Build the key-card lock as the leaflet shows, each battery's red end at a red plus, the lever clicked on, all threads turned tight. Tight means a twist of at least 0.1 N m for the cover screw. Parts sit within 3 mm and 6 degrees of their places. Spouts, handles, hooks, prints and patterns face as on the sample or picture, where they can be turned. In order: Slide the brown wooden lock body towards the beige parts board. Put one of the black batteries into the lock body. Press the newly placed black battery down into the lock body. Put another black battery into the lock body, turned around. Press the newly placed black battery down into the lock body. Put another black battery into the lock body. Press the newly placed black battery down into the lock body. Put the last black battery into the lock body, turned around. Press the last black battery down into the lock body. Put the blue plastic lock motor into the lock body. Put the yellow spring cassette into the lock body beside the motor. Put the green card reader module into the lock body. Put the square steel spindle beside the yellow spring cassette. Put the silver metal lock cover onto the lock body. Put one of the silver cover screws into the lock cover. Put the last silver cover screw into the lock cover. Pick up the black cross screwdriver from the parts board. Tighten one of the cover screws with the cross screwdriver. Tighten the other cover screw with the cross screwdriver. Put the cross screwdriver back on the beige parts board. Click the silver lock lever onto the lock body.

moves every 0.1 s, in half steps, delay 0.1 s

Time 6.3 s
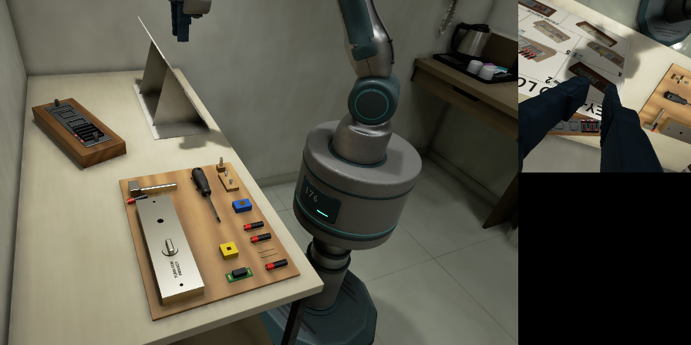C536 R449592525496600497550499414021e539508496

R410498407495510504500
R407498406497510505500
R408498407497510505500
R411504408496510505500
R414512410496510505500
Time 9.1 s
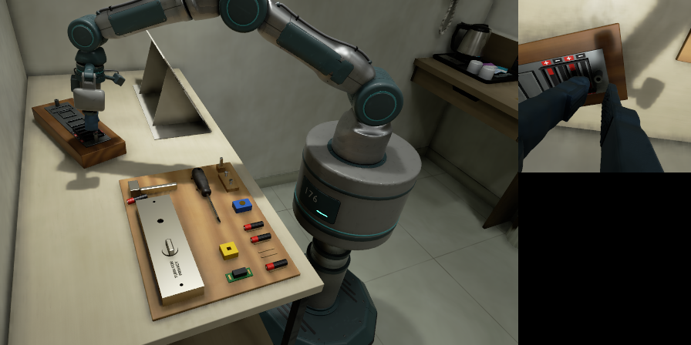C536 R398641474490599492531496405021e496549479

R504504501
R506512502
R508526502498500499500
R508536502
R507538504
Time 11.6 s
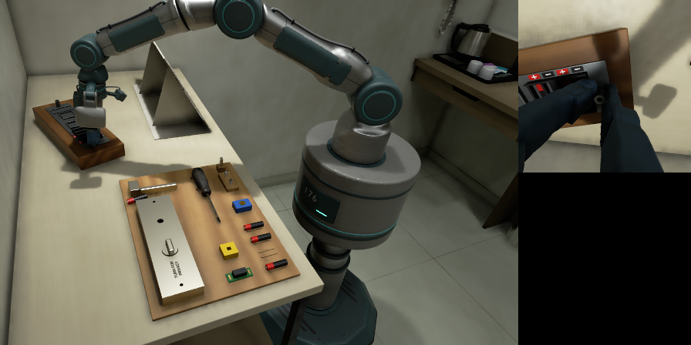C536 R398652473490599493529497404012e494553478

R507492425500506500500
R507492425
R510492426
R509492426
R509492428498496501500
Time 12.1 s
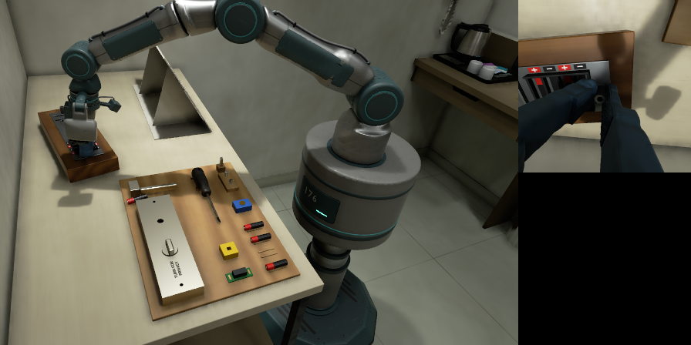C536 R399652456490599494526497403012e495553470

R509492434498492499500
R512490441498486499500
R511490445498482501500
R515490450496478501500
R518490453498478499500
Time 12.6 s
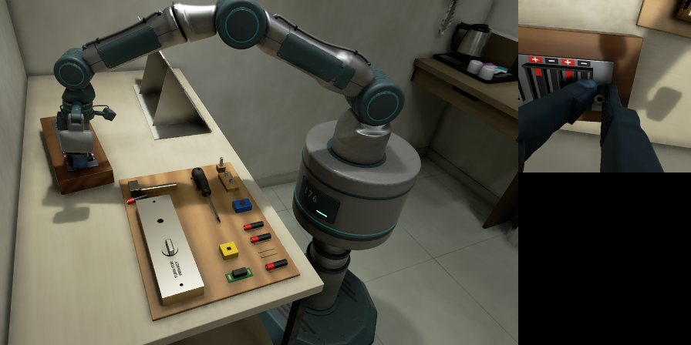C536 R400652444490599493535497406012e495554464

R522490453498482499500
R527490447496486498500
R531490442
R533492438498494499500
R534492432
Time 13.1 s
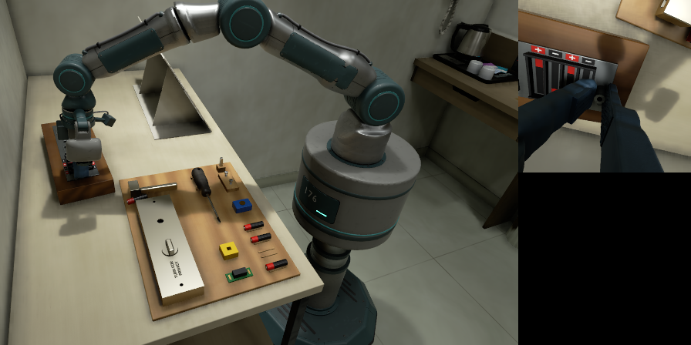C536 R404652434491599491546497411012e497552460

R535490431498500499500
R538492427
R537492427
R535492431
R536492429
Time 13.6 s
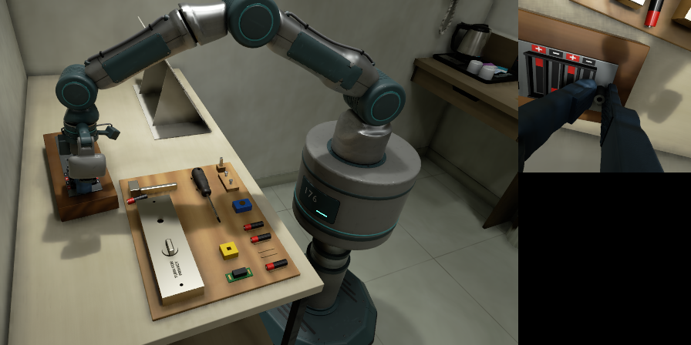C536 R411652420492599491546496411012e500549453

R534490428
R536492429497500501500
R536492429
R537492427497502501500
R536492429
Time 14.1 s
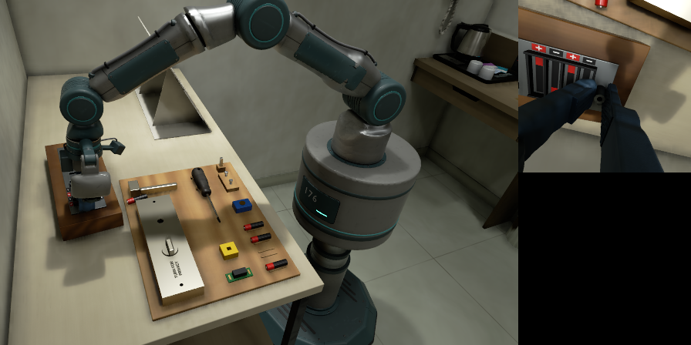C536 R418652406491599492546497411012e504547445

R536492428
R535492428
R536492426
R537492429
R538492427
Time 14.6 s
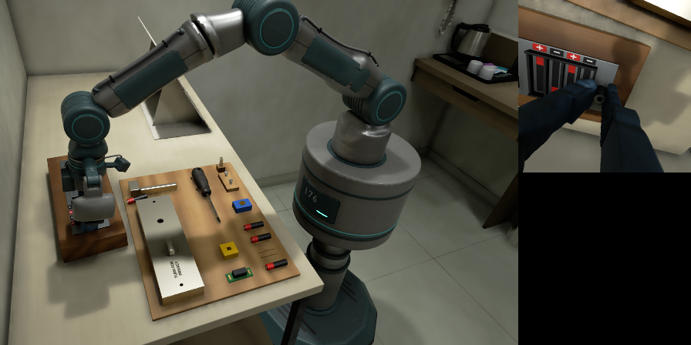C536 R424652392490599492545497411012e508547438

R536492426
R535492428498502499500
R536492426
R537492424
R535492432
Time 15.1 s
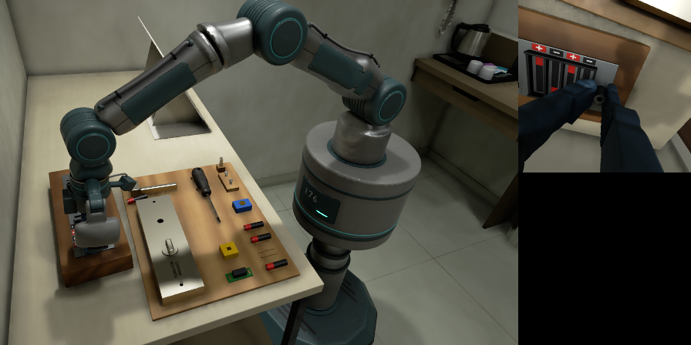C536 R432652376491599492544497410012e511549430

R534492434
R532492438
R528490447497500501500
R522490459
R515490469
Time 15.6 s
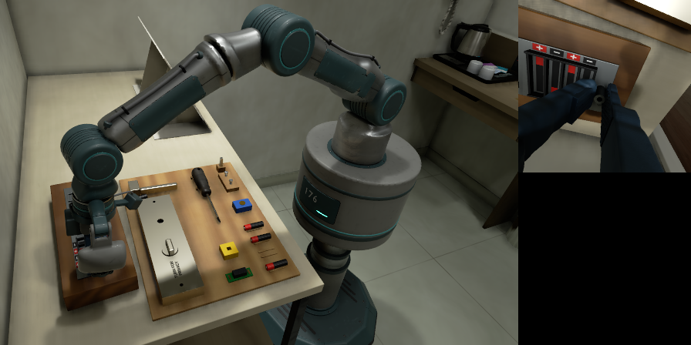C536 R438652364491599492544497410012e514551424

R512492479
hold
hold
hold
hold
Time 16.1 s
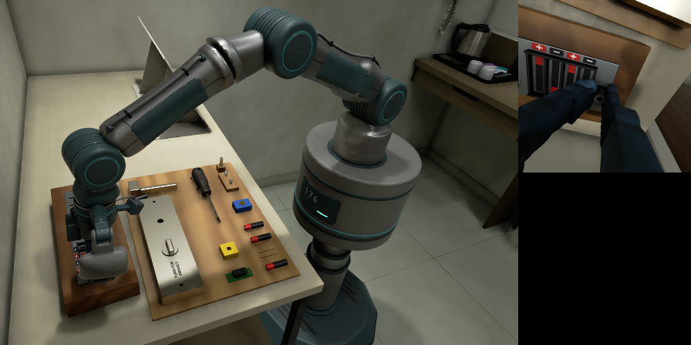C536 R439652362491599491544496410012e514551422

R504494495498500499510
R503494499498500499509
R503494499
R501496503
R502490501
R502484501
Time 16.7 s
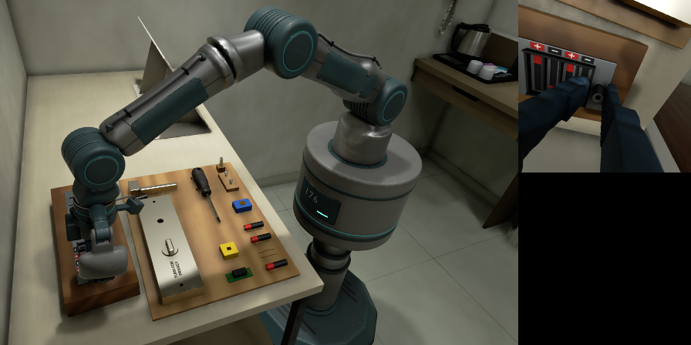C536 R439652361491599491544495410021e514551423

R502480501
R504484502
hold
R502494501
hold
